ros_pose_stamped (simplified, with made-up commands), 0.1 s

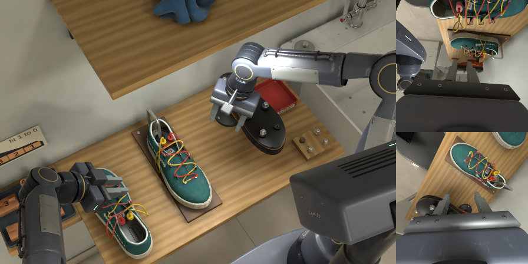R 467 -120 1036, 3 20 -98, 77 62 15, 60. L 441 200 1041, 0 -71 -71, 100 0 0, 22. Base. Camera -103 317 2135, 45 -28 -85, -52 -86 1
right_pose: {position: {x: 0.4674, y: -0.1198, z: 1.0365}, orientation: {x: -0.425, y: -0.899, z: -0.099, w: 0.031}}
right_gripper: {position: 0.0600}
left_pose: {position: {x: 0.4406, y: 0.2003, z: 1.0407}, orientation: {x: 0.653, y: 0.654, z: -0.270, w: 0.270}}
left_gripper: {position: 0.0221}
base: {forward: 0.0000, left: 0.0000, turn_left: 0.000}

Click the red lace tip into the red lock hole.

right_pose: {position: {x: 0.4446, y: -0.1448, z: 1.0508}, orientation: {x: -0.353, y: -0.927, z: -0.118, w: 0.044}}
left_pose: {position: {x: 0.4406, y: 0.2002, z: 1.0408}, orientation: {x: 0.653, y: 0.654, z: -0.270, w: 0.270}}
base: {forward: -0.0002, left: 0.0003, turn_left: 0.000}
